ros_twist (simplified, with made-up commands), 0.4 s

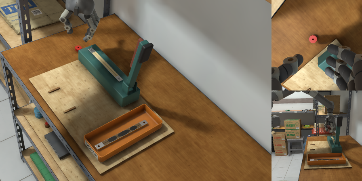R 705 -71 129, -1 0 -100, 23 -97 0, 52, tips 0 -43 176, 30 32 178, 0 32 178, -30 32 178. Base. Camera -392 -663 1086, 67 19 -72, 38 -92 11

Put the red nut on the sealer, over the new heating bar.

twist: {linear: {x: 0.035, y: 0.030, z: -0.053}, angular: {x: 0.00, y: 0.00, z: 1.17}}
gripper: {position: 0.027}
thumb: {thumb_x: 0.000, thumb_y: 0.024, thumb_z: -0.005}
index: {index_x: 0.000, index_y: -0.013, index_z: -0.004}
middle: {middle_x: 0.000, middle_y: -0.013, middle_z: -0.004}
ring: {ring_x: 0.000, ring_y: -0.013, ring_z: -0.004}
cmd_vel: {linear: {x: 0.000, y: 0.000}, angular: {z: 0.000}}
